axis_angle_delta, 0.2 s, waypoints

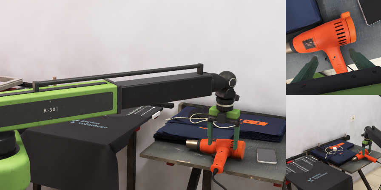R 919 179 900, 3 3 -100, 68 -73 0, 90. Camera -9 -1321 1558, 35 90 -26, 93 -36 2

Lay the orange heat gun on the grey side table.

position: 0.0 0.0 2.8; rotation: -0.14 0.98 0.16 0.5
